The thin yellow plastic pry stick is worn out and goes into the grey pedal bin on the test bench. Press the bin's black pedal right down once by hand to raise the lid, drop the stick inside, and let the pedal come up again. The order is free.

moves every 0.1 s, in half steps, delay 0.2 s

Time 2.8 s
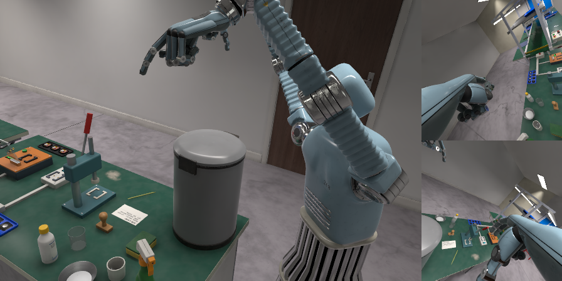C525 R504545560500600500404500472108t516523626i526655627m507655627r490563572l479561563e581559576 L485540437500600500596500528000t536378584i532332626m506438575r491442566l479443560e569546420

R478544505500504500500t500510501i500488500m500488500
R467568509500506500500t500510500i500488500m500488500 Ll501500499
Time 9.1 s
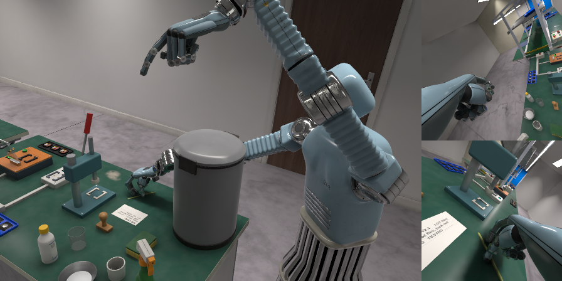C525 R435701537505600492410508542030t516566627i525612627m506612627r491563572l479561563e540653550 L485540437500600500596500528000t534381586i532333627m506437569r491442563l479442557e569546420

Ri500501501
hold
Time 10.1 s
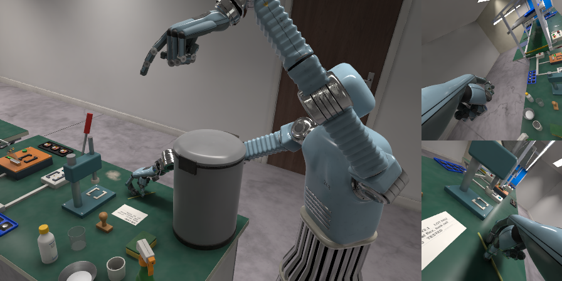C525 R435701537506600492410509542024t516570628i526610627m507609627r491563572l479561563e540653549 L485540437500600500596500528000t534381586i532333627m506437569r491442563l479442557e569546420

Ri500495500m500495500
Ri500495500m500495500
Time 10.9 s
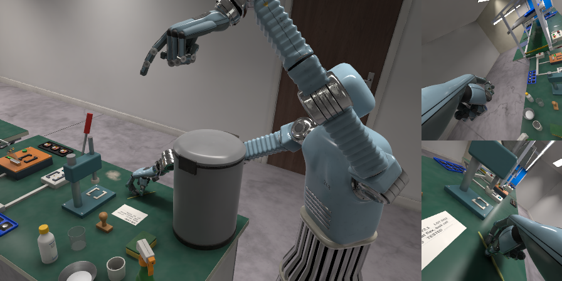C525 R435701537506600492410509542005t517578626i526603627m507597627r491563572l479561563e540653549 L485540437500600500596500528000t534381586i532333627m506437569r491442563l479442557e569546420

R502504500r500499496
Rt500503498i500495500m500497500r500500496l501500496
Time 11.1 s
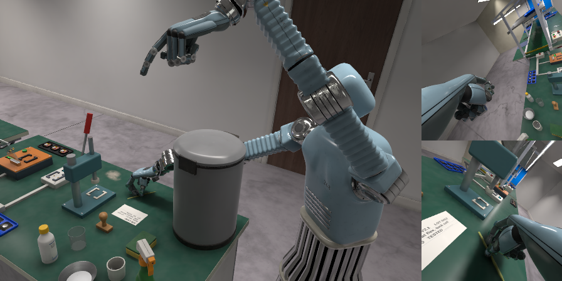C525 R435702537506599492410509542007t517576627i526603627m507595627r491563572l479561563e540653549 L485540437500600500596500528000t534381586i532333627m506437569r491442563l479442557e569546420

Ri500495500r500500496l501500496
Rt500503498m500497500r499500496
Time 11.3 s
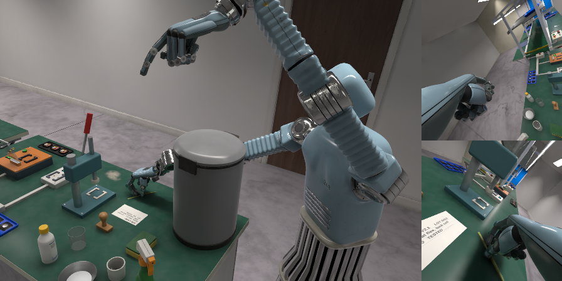C525 R435702537506599492410509542009t517574627i525601627m507596627r491562569l480561561e540653549 L485540437500600500596500528000t534381586i532333627m506437569r491442563l479442557e569546420

Rr499500496l500500497
Ri500497500m500498500r499500496l500500497
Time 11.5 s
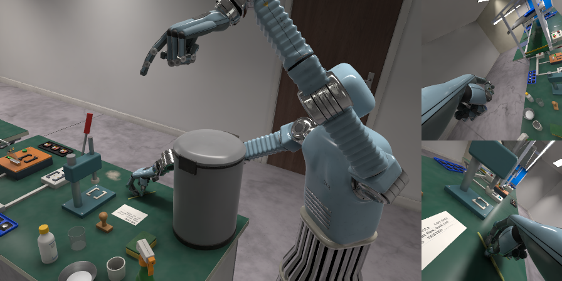C525 R435702537506599492410509542004t517576626i526599627m507594627r491562567l480561558e540653549 L485540437500600500596500528000t534381586i532333627m506437569r491442563l479442557e569546420

Rl500500497
Rr500501498l500501497
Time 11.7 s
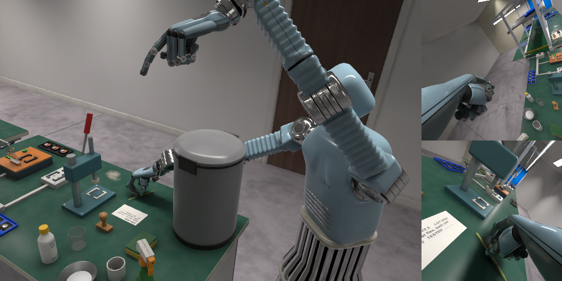C525 R435702537506599492410509542002t517577625i526598627m507593627r491562564l479561556e540653549 L485540437500600500596500528000t534381586i532333627m506437569r491442563l479442557e569546420

R505504503
R512502520r500502499
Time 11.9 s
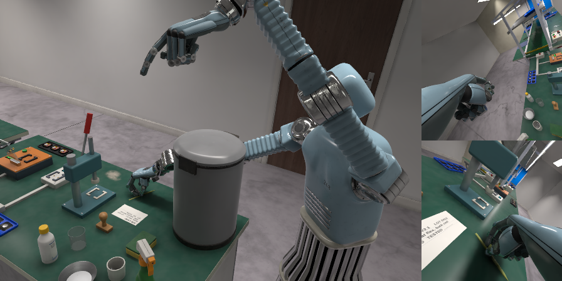C525 R435702537506599492410509542001t517577625i526597627m507592627r491561562l479561554e540653549 L485540437500600500596500528000t534381586i532333627m506437569r491442563l479442557e569546420

R521502542r499502499
R527502558l501500500
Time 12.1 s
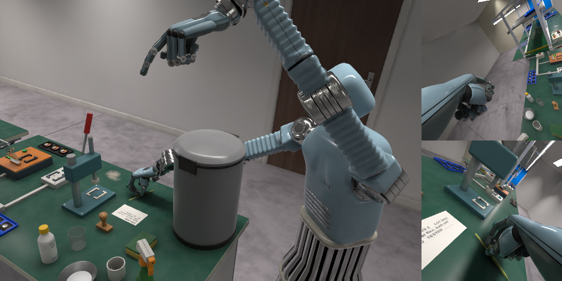C525 R435702537506599492410509542001t517577625i526597627m507592627r491562561l478562553e540653549 L485540437500600500596500528000t534381586i532333627m506437569r491442563l479442557e569546420

R530502565
R533502567
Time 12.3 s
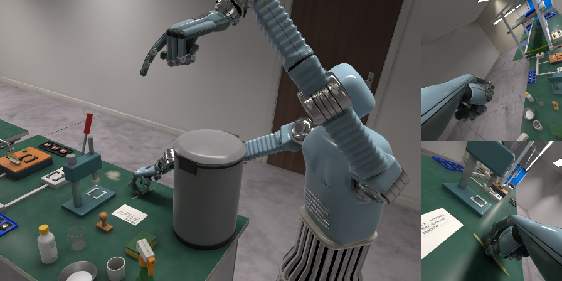C525 R437702541506599492410509542000t517577625i526596627m507592627r491563560l478562553e542653553 L485540436500600500596500528000t534381586i532333627m506437569r491442563l479442557e569546420

R533502567
R529502561
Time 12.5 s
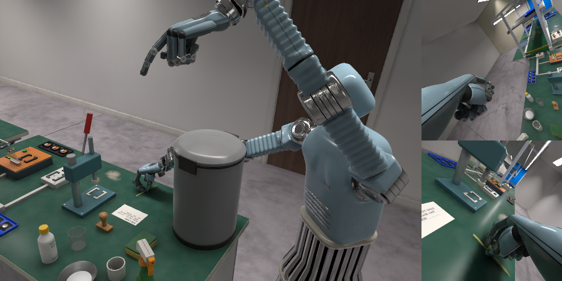C525 R441702548506599492410509542000t517577625i526595627m507592627r490564560l478562553e546653558 L485540437500600500596500528000t534381586i532333627m506437569r491442563l479442557e569546420

R525502550
R515502530
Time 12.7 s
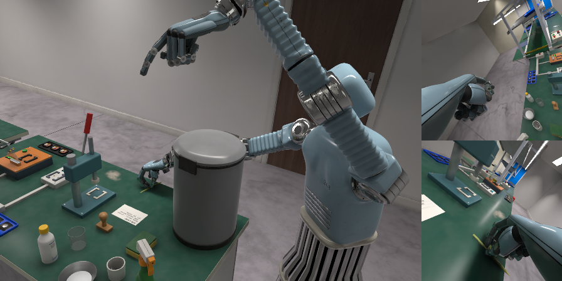C525 R444702556506599492410509542000t517577625i526595627m507592627r490564560l479562553e550653563 L485540437500600500596500528000t534381586i532333627m506437569r491442563l479442557e569546420

R506502511
hold
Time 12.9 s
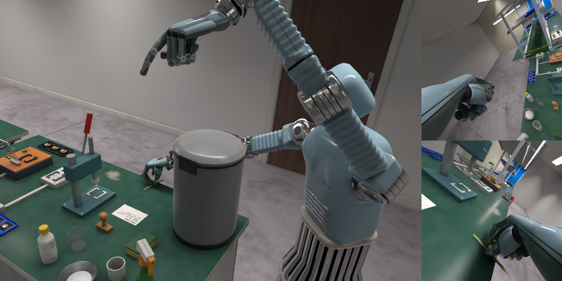C525 R447702561506599492410509542000t517577625i526595627m507592627r490564560l479562553e553653567 L485540437500600500596500528000t534381586i532333627m506437569r491442563l479442557e569546420

hold
hold
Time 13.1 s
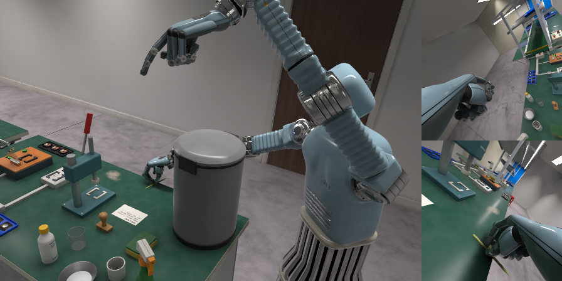C525 R447702562506599492410509542000t517577625i526595627m507592627r490564560l479562553e553652567 L485540437500600500596500528000t534381586i532333627m506437569r491442563l479442557e569546420

R500502502
Rt500499500i500501500m500501500l500500501
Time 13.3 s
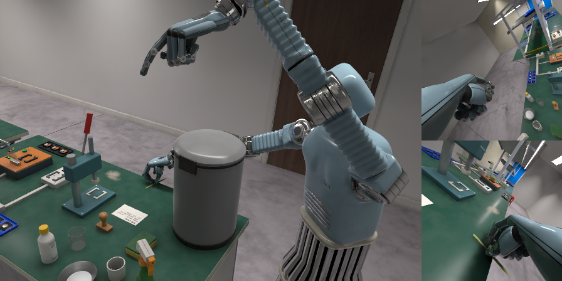C525 R447702562506599492410509542000t517577625i526595627m507592627r490564560l479562553e553652568 L485540437500600500596500528000t534381586i532333627m506437569r491442563l479442557e569546420

Rt500497502i500504500m500504500l500500501
Rt500495501i500506500m500506500l500500499
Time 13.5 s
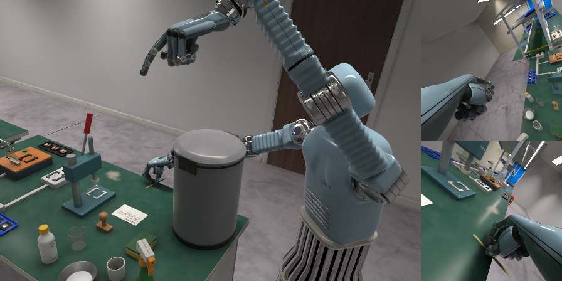C525 R447702563506599492410509542000t517577625i526595627m507591627r490564560l478562553e553652567 L485540437500600500596500528000t534381586i532333627m506437569r491442563l479442557e569546420

Rt499489501i500513501m500515501r500498504l501499503
Rt500495500i501513501m500517501r501497505l501500504
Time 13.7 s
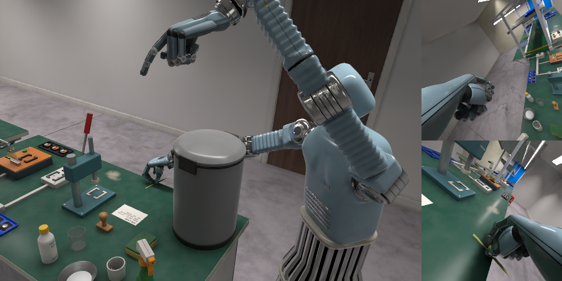C525 R447702563506599492410509542004t517575626i525597626m507593626r490564560l478562554e553652567 L485540437500600500596500528000t534381586i532333627m506437569r491442563l479442557e569546420

Rt500499502i500512501m500516501r500500509
Rt500503500m500510500r500501506l502498504
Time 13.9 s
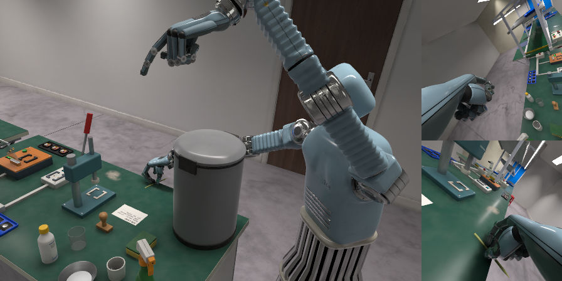C525 R447702563506599492410509542017t516569626i525603627m507602627r490562563l478562555e553652567 L485540437500600500596500528000t534381586i532333627m506437569r491442563l479442557e569546420

R500500502r500502504l501499504
R500496502r500501502l501499504
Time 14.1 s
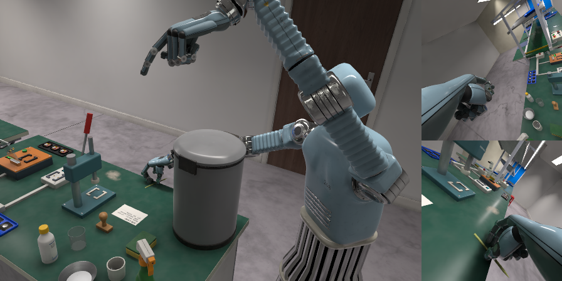C525 R447701563506599492410509542025t516569628i525609627m507610626r491562568l479562557e553652568 L485540437500600500596500528000t534381586i532333627m506437569r491442563l479442557e569546420

Rt500500499i501501501m500501501r500500502
Ri501499501m500495501r500500501l501500502
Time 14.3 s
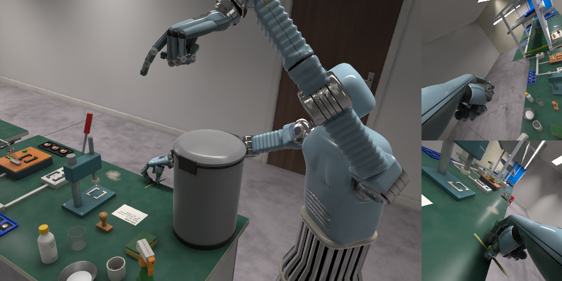C525 R447701563506599492410509542027t516570628i525612627m507614627r491563570l479561561e553652568 L485540437500600500596500528000t534381586i532333627m506437569r491442563l479442557e569546420

Rt500499500i500497500m500493500
Ri500496500
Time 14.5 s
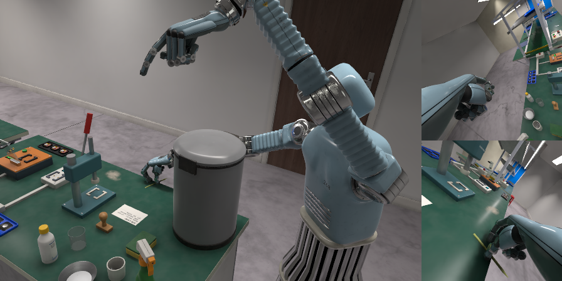C525 R447701563506599492410509542027t516570627i526612628m507614627r491563571l479560562e553652568 L485540437500600500596500528000t534381586i532333627m506437569r491442563l479442557e569546420

Rt500502499
Rt500500501m500499500
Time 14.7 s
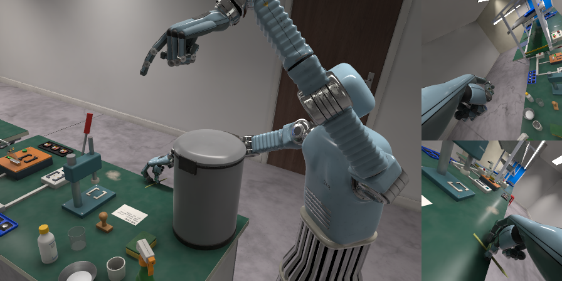C525 R447701563506599492410509542024t516570627i526610628m507609627r491563572l480561563e553652568 L485540437500600500596500528000t534381586i532333627m506437569r491442563l479442557e569546420

R504498501502504500500t500501500i500499500
R509498506502510502500
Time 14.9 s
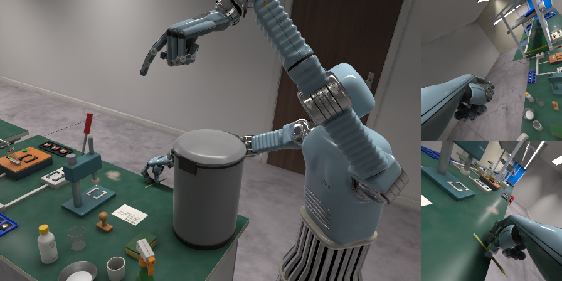C525 R447701563506599492410509542021t516570627i526608628m507608627r491563572l480561563e553652568 L485540437500600500596500528000t534381586i532333627m506437569r491442563l479442557e569546420

R514498509505516503500t500502499
R517498511505518503500t500499500
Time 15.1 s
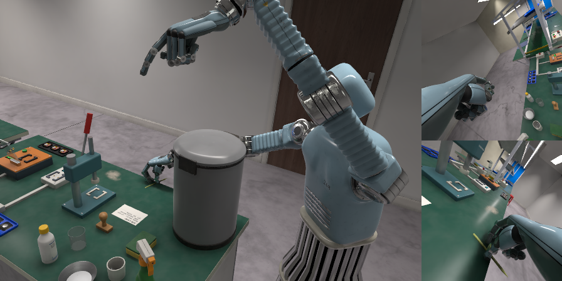C525 R448701563506600492411509544021t516570627i526608628m507607627r491563572l480561563e553652568 L485540437500600500596500528000t534381586i532333627m506437569r491442563l479442557e569546420

R517498513505520503500
R517500513506520501500t501503499
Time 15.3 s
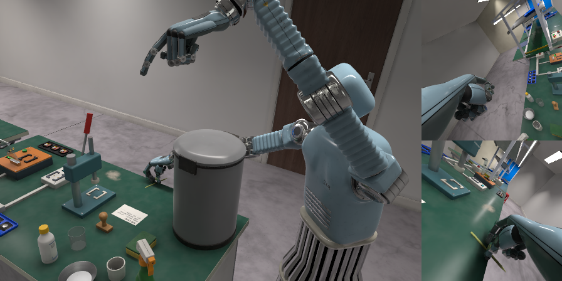C525 R450701565504600494414507550020t516571627i526608628m507607627r491563572l480561563e554653568 L485540437500600500596500528000t534381586i532333627m506437569r491442563l479442557e569546420

R519500512506520501500t500501500
R519498510505520503500
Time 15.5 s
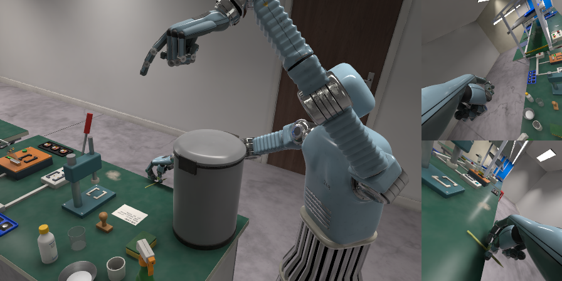C525 R451701566503600495418505557021t516570627i526608628m507607627r491563572l480561563e555654567 L485540437500600500596500528000t534381586i532333627m506437569r491442563l479442557e569546420

R517504511505518503500t499498501e502504498
R512514510504514501500t500498501
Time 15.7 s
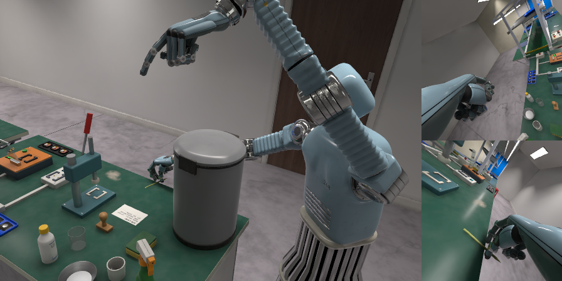C525 R453701568502600497423503563019t516572627i526608628m507607627r491563572l480561563e556655567 L485540437500600500596500528000t534381586i532333627m506437569r491442563l479442557e569546420

R508514507504508499500t500499500
Rt500498500
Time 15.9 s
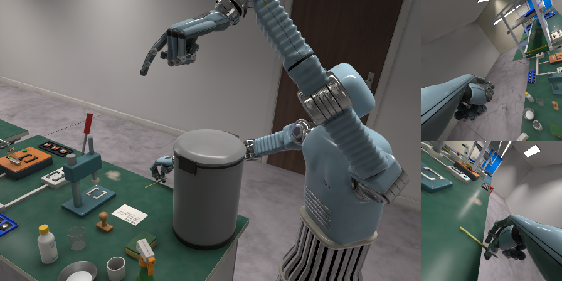C525 R455702569500600499428501569020t516571627i526608628m507607627r491563572l480561563e556656566 L485540437500600500596500528000t534381586i532333627m506437569r491442563l479442557e569546420

hold
R502500500500500500500
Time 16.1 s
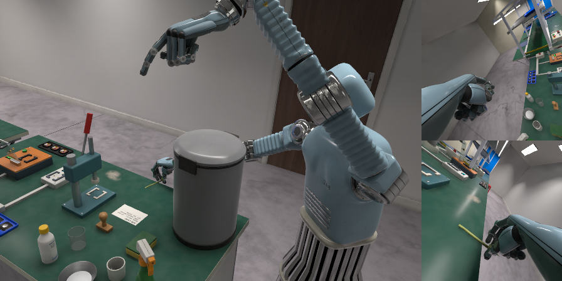C525 R456703570500600500429500570020t516571627i526608628m507607627r491563572l480561563e556657566 L485540437500600500596500528000t534381586i532333627m506437569r491442563l479442557e569546420

Rt500500499
Rt500510499i500494500m500495501
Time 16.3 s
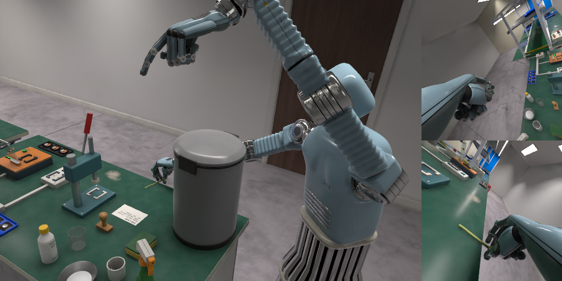C525 R456703570501600500429500570021t516570627i526608628m507607627r491563572l480561563e556657566 L485540437500600500596500528000t534381586i532333627m506437569r491442563l479442557e569546420

Rm500495500
Ri500494499m500495500
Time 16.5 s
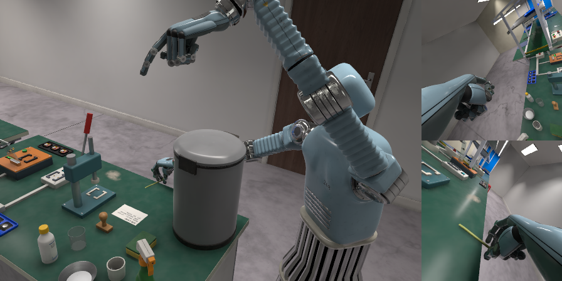C525 R456703570500600500429500570021t516570627i526607628m507607627r491563572l480561563e556657566 L485540437500600500596500528000t534381586i532333627m506437569r491442563l479442557e569546420

Rt500499500i500494500m500495500
Rt500506498i500494500m500495500
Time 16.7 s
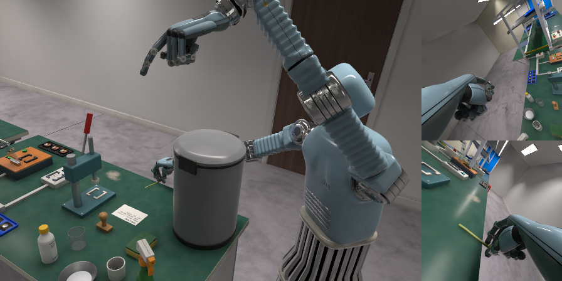C525 R456703570501600500429500570009t516578627i526602628m507603627r491563572l480561563e556657566 L485540437500600500596500528000t534381586i532333627m506437569r491442563l479442557e569546420

Ri500494500m500495500
Rt500501500i499499500m500500499
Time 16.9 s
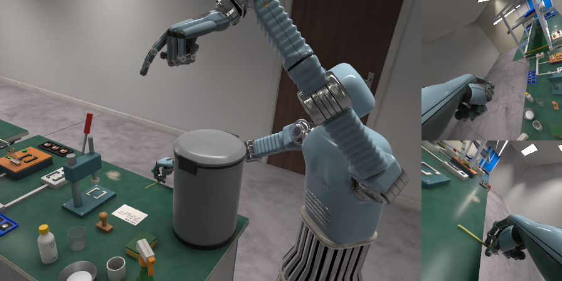C525 R456703570501600500429500570005t516578627i526599628m507600627r491563572l480561563e556657566 L485540437500600500596500528000t534381586i532333627m506437569r491442563l479442557e569546420

Rt501503499i499497499m500498499r500500498l500500499
Rt501507498i498496498m500496498r500499496l501500496
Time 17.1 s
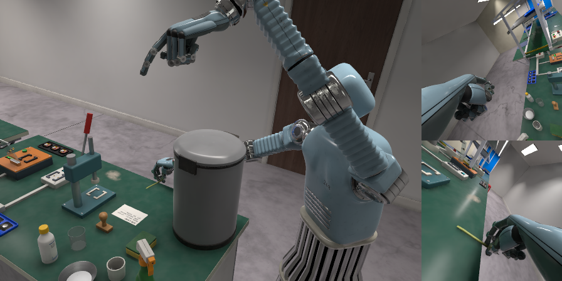C525 R456703570501600500429500570002t515579626i527597628m507599628r491563572l480561563e556657566 L485540437500600500596500528000t534381586i532333627m506437569r491442563l479442557e569546420

Rt501509497i499495498m500495498
Ri499495498r500500496l501500496
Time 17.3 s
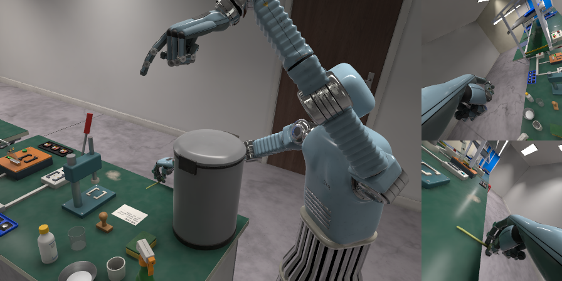C525 R456703570501600500429500570002t516579626i526597628m507599627r491563571l479561562e556657566 L485540437500600500596500528000t534381586i532333627m506437569r491442563l479442557e569546420

Ri499494498m499495498r500500496l501500497
Rr499500496l500500497
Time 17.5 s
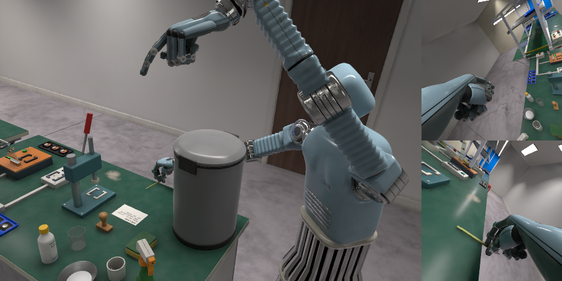C525 R456703570501600500429500570001t516580626i526597627m507599627r491562568l480561559e556657566 L485540437500600500596500528000t534381586i532333627m506437569r491442563l479442557e569546420

Rm499495499r499500496l500500497
hold
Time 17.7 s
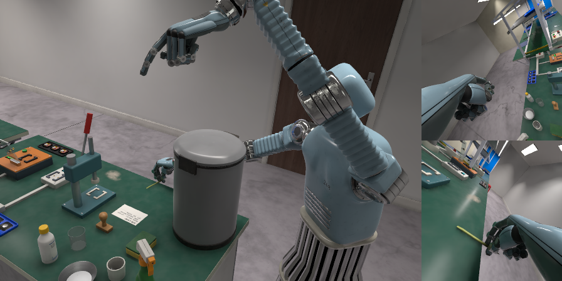C525 R456703570501600500429500570001t515580626i526596627m507598627r491562566l480561557e556657566 L485540437500600500596500528000t534381586i532333627m506437569r491442563l479442557e569546420

R500490498t502508497r500500496l500500497 L510508500502504500500
R497474495 L524524499502512498500
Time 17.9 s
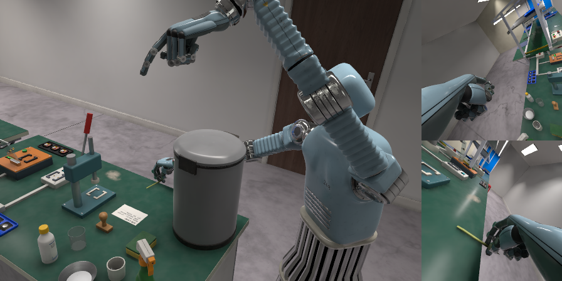C525 R456703570501600500429500570001t515580626i526596627m506598627r491562563l479561555e556657566 L485540437500600500596500528000t534381586i532333627m506437569r491442563l479442557e569546420

R493454487500498500500r500501497l500501497 L542542495503520495500
R492440483500494500500 L558558496507526492500
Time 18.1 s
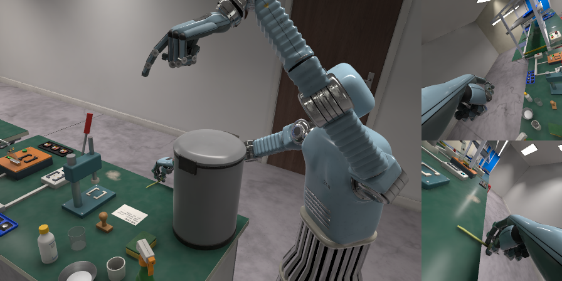C525 R456702570501600500429500570001t516580626i526596627m506598627r491562561l479561553e556657566 L487542437500600500597500525000t534381586i532333627m506437569r491442563l479442557e569547418

R493430485500488500500 L569570498507532492500
R493428485500480500500r499502499 L571574499506534491500
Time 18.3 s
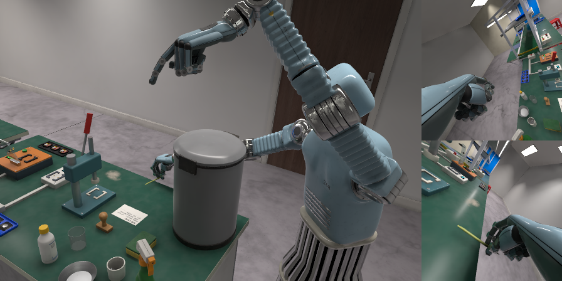C525 R455696568500600500428500569001t516580626i526597627m506598627r491562559l478562552e555655566 L492547437502600501599498517000t534381586i532333627m506437569r491442563l479442557e569550407

R493432487500474500500 L573574499508534488500e520552414
R493438487500470500500 L574572501508534488500e526552421
